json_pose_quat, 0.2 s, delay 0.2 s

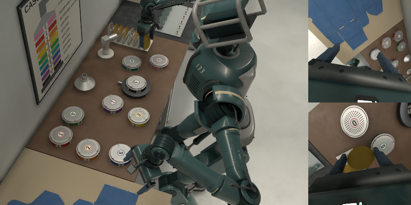R 321 -424 869, -5 4 -100, 50 86 1, 78. L 335 447 1014, 36 -8 -93, 45 -86 25, 110. Base. Camera 344 1127 2141, -4 -67 -74, -100 -3 9
{"right": {"position": [0.321, -0.424, 0.869], "rotation": [0.030, -0.261, -0.965, -0.013], "gripper": 0.078}, "left": {"position": [0.335, 0.447, 1.014], "rotation": [0.086, 0.949, 0.252, 0.169], "gripper": 0.110}, "base": [0.000, 0.000, 0.000]}

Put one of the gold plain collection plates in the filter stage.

{"right": {"position": [0.329, -0.384, 0.868], "rotation": [0.158, -0.331, -0.928, -0.061], "gripper": 0.072}, "left": {"position": [0.335, 0.447, 1.013]}}
